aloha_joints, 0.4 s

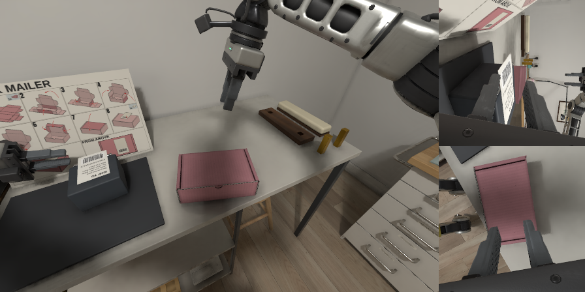R joints 101 15 -78 67 -74 97 137, 506 -21 1045, -4 26 -97, 99 16 0, 30. L joints 80 70 -117 50 12 82 136, 483 439 887, 44 -87 -22, -14 -31 94, 30. Torso joints 342. Base. Head 0 40. Camera 125 -1 1225, 77 -1 -64, -1 -100 0
[1.398, 1.213, -2.038, 0.864, 0.216, 1.437, 2.380, 0.28, 1.771, 0.269, -1.370, 1.170, -1.298, 1.690, 2.384, 0.27, 0.342, 0.000, 0.000, 0.000, -0.007, 0.695]

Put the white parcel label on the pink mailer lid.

[1.285, 1.128, -2.004, 0.811, 0.343, 1.450, 2.378, 0.28, 1.771, 0.269, -1.370, 1.169, -1.298, 1.691, 2.383, 0.27, 0.342, 0.000, 0.000, 0.000, -0.006, 0.695]
